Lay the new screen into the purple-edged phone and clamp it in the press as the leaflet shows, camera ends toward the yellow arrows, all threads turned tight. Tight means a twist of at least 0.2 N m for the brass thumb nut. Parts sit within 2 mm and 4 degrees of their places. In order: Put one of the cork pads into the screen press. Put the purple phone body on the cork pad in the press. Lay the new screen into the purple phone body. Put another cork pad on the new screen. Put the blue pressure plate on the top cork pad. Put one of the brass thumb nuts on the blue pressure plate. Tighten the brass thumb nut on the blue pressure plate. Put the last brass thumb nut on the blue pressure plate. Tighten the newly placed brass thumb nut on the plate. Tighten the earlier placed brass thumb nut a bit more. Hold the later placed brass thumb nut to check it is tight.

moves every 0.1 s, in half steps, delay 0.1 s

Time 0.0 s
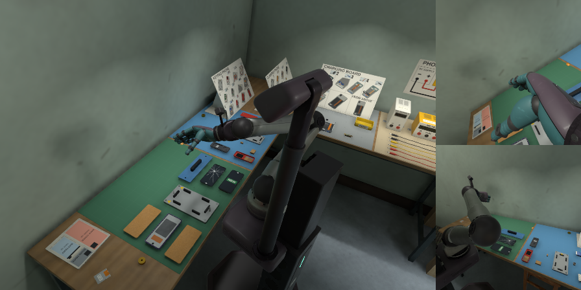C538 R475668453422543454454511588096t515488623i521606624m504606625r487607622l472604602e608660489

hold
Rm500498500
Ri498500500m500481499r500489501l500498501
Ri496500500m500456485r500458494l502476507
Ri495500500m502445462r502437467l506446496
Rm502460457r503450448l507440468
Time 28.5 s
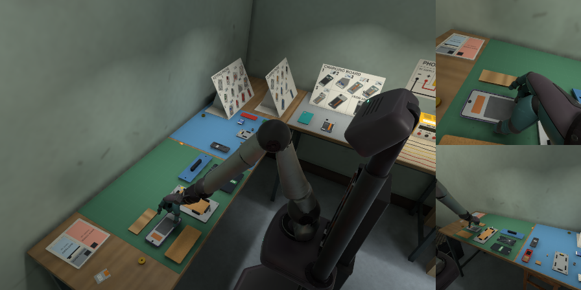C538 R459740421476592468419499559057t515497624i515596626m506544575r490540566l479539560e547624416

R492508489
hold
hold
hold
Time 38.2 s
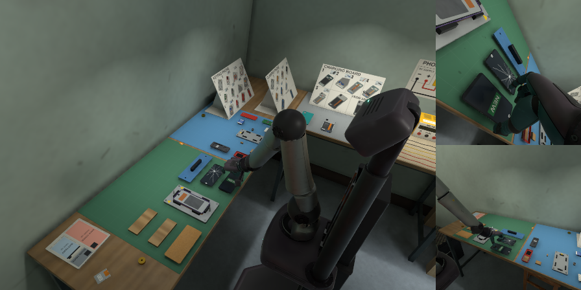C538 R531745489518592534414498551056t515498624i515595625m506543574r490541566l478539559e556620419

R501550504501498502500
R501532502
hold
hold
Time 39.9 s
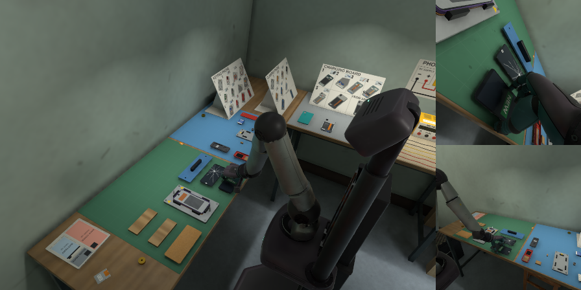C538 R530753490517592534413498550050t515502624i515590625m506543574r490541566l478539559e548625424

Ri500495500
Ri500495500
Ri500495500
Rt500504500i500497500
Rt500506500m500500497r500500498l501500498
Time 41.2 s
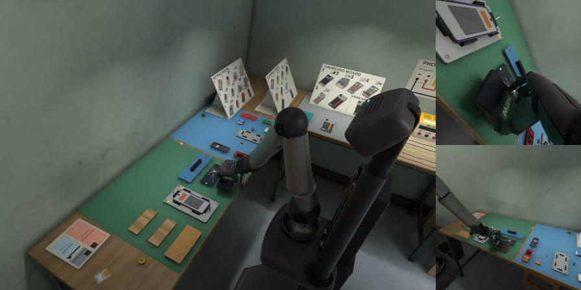C538 R521742483507592538402498522046t515503624i516584625m506543569r490541561l479540555e566617421

R424494439498422501500
R425498438498420501500
R425500438497420500500
R424502436497420500500
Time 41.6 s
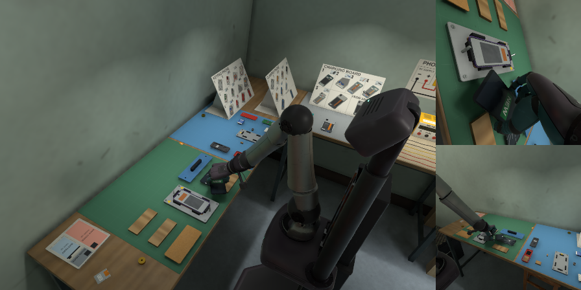C538 R508740473490592538403498478046t515503624i516584625m506543569r490541561l479540555e565618425

R424502439497420500500
R424502439498420501500
R427506444498424501500
R432510448498428501500
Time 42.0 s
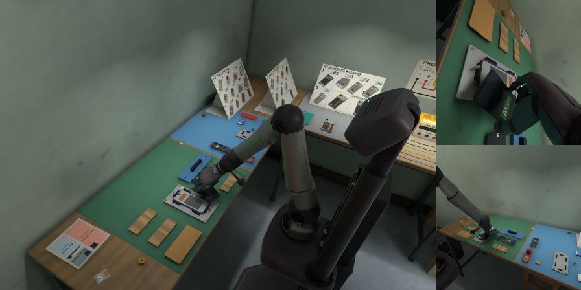C538 R496741464476592530419498442046t515503624i516584625m506543569r490541561l479540555e560620428

R444520457497440500500
R457528467500454500500
R472528478500472500500
R486518488
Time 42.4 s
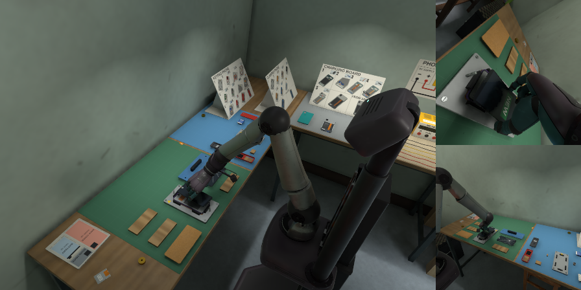C538 R485744456467592519445498417046t515503624i516584625m506543569r490541561l479540555e552626433

R496508495498494501500
hold
hold
hold
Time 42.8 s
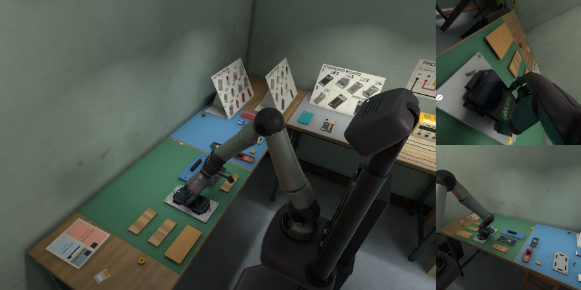C538 R483746454466592517451498413046t515503624i516584625m506543569r490541561l479540555e549628434

R500502497501500502500
R501508494502500503500
R501514494
R500518497
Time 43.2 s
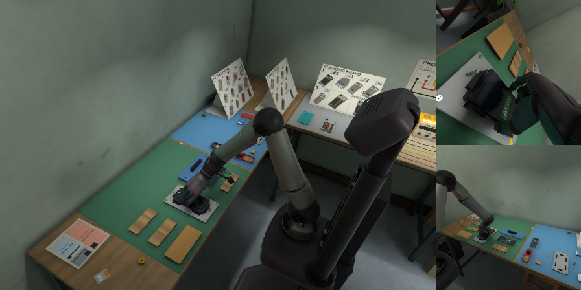C538 R483748454465592518451498413046t515503624i516584625m506543569r490541561l479540555e548628435

hold
Rt501505501i499495500r499501499
hold
hold
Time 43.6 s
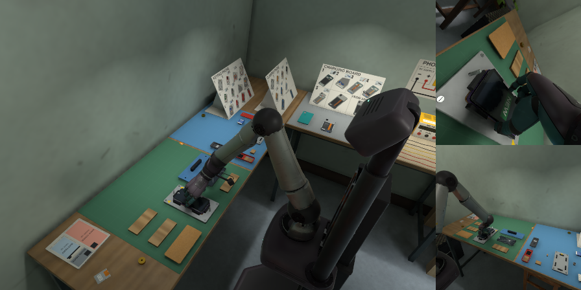C538 R483749454464592518451498413047t515502624i514584625m506543569r490541561l479540555e548629435

R503504500
hold
hold
R502502499
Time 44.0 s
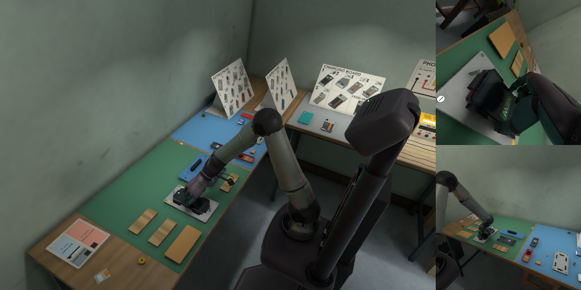C538 R483749454464592518451498413047t514502624i514584625m506543569r490541561l479540555e548629435

R503500498
hold
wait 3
R503498500
hold
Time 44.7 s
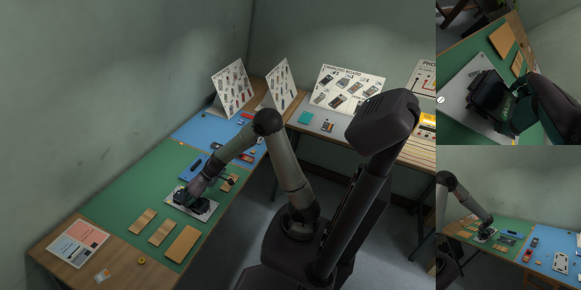C538 R483749453464592518451498413047t515502624i514584625m506543569r490541561l479540555e548628435

hold
hold
hold
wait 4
Rt500503500i501498500
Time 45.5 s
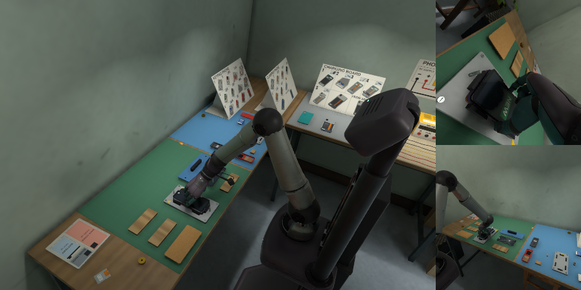C538 R483748453465592518451498413047t515502624i514584625m506543569r490541561l479540555e548628435

R502502499t499500500i500500501
Rt500498500i500502500
Rt501496500i500504500
Rt501492500i500512499m500500501r500500501l500500501
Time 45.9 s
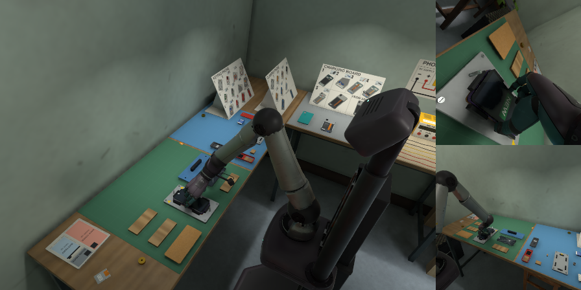C538 R483749453465592518451498413051t515500624i514587625m506543569r490541561l479540555e548628435

Ri501512500m500500503r500499503l500500502
Rt500499500i501507500m500500504
Rt500503500i501501500m500500504r500499503l500500502
Rr500500502
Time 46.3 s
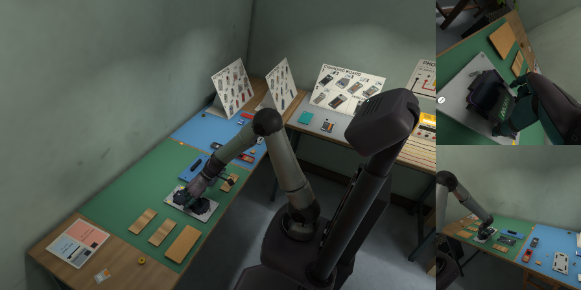C538 R483749453465592518451498413059t515496624i515597625m506543573r490540564l478540558e548628435

Ri500499500r500500502
R501486494499506498500l500499501
R499464481495518494500
R496448461491534487500
R494444437482552478500l501500501
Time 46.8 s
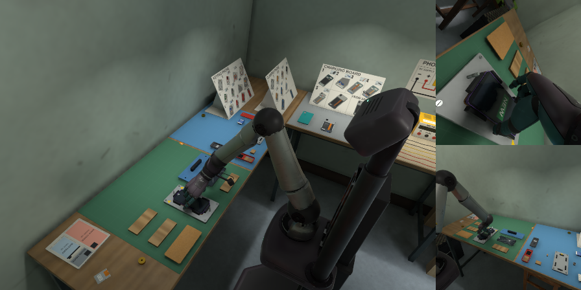C538 R483746452467593518446498416058t515497624i515597625m506543574r490540566l478539559e551625431

R490454418474570474500
R489466407467582472500l501500501
R488478402462588475500
R489488399458592479500
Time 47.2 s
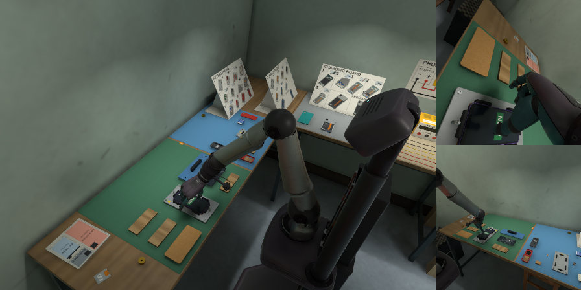C538 R482739439488598513418497443058t515497624i515597625m506543574r490540566l479539560e556620419

R492494400454592484500
R493498399451592491500
R496500406453588497500
R501502416458576501500
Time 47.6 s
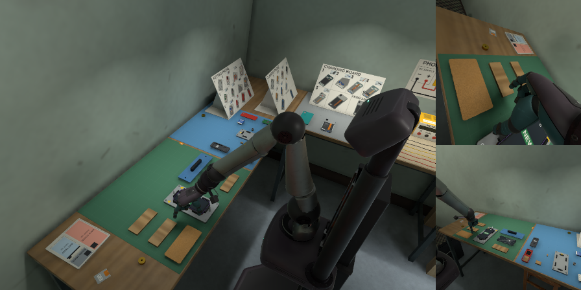C538 R480738421498599490400497493058t515497624i515597625m506543574r490540566l479539560e560618413

R503506429465566503500
R504510438471558504500
R505516445475552506500
R502522452477546506500
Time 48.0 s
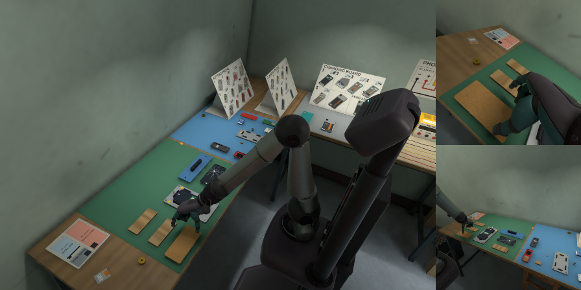C538 R480739408489596472405498531058t515497624i515597625m506543574r490540566l479539560e559618405

R501520464483536507500
R502514482
hold
hold
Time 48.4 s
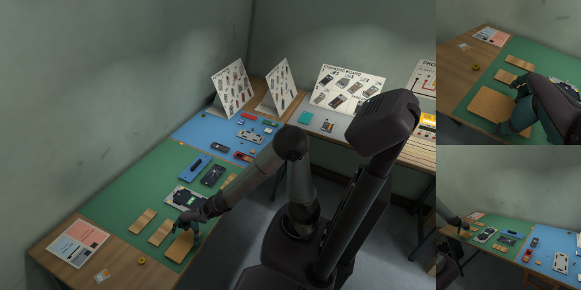C538 R479742402481592467412499548058t515497624i515597625m506543574r490540566l479539560e557620396

hold
hold
R501522502500502500500e474514482
R500542503e450528472
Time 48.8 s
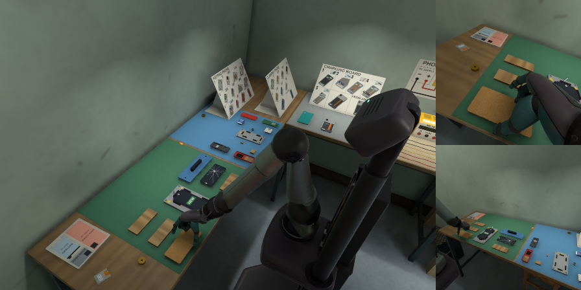C538 R480743402480592467413499549058t515497624i515597625m506543574r490540566l479539560e556620395

R498554501e438534469
R500546503e445532475
R501530502
hold
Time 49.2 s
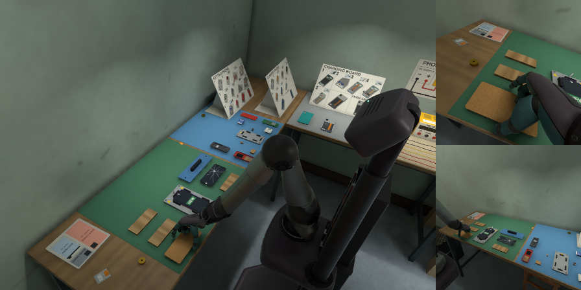C538 R479751402480592467413499550058t515497624i515597625m506543574r490540566l479539560e547625391

hold
hold
hold
Rt500505500i500495500
hold
